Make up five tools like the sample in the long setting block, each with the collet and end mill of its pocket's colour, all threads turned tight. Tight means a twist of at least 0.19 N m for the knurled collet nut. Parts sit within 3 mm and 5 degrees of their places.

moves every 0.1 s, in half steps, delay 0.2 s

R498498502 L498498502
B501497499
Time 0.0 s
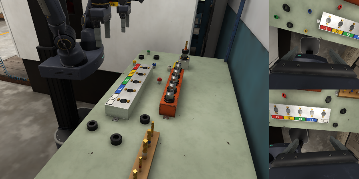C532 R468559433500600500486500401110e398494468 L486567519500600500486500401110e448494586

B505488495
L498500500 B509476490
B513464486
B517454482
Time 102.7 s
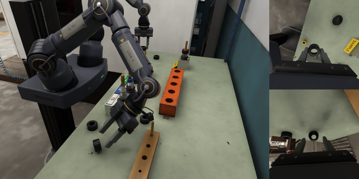C532 R473619359435571472539499408061e474526422 L513602535500600500600500499041e453493547

R487504495519500455500
R484504493522500448500
R485504495523500446500
R485502497524500448500
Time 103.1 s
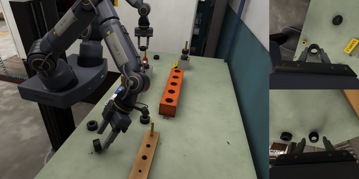C532 R471620358458589481539499408061e460512413 L513602535500600500600500499041e453493547

R485500495522500448500
R487498495522502448500
R487496497521502446500
R485494497521500446500
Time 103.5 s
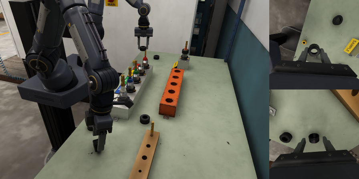C532 R468621357494600497539499408061e437503398 L513601535500600500600500499041e453493547

R485494495521500446500
R485492495522500448500
R485490495522500448500e447518454
R485492495520500449500e464526454
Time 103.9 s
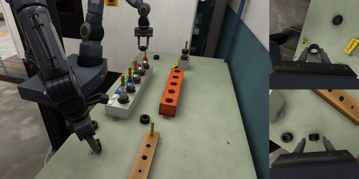C532 R465620356532594512538499407061e417503386 L513601535500600500600500499041e454493547

R487496495518500451500
R489506496511500467500
R493512495506500480500
R498510498
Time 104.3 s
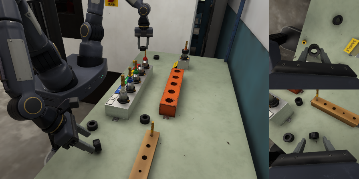C532 R462619355562575524537499407061e411508377 L513601535500600500600500499041e454493547

hold
hold
hold
hold
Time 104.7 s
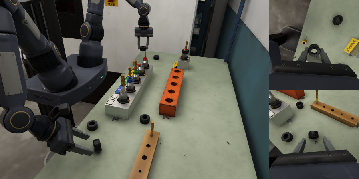C532 R462621355566571526537499407061e411510374 L513601535500600500600500499041e454493547

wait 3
R506506507
R513514512
R519520512
R520520510500498500500
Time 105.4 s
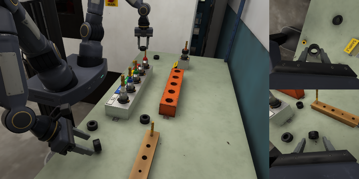C532 R464623356566571526537499407061e412511373 L513601535500600500600500499041e454493547

R519518510
R514516507
R507508505
hold
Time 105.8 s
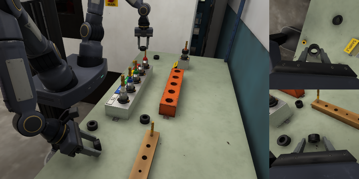C532 R468627358565571526538499408061e415514371 L513601535500600500600500499041e454493547

hold
R498498502500500500460
R498498502500500500460
R498500500500500500460
R498500500
hold
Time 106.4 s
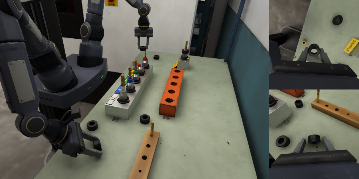C532 R468628358565571526538499408061e415514371 L513601535500600500600500499041e454493547

R498498502500500500460
R498498502500500500490
R498498502500500500490
R498498500500500500490
hold
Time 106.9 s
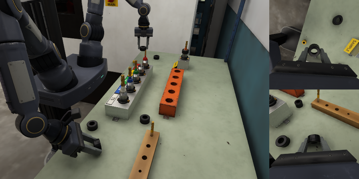C532 R468628358565571527538500408041e415514371 L513601535500600500600500499041e454493547

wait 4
R498494500495500507500
R498490500492500518500
R496486503488500531500
R496482503484500540500
R496482501481500547500
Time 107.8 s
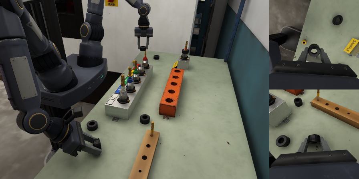C532 R468627358558578524538499408041e417510376 L513601535500600500600500499041e454493547

R494482499480502549500
R493486497480502549500
R493490497479500547500
R495494497479500547500e587500566
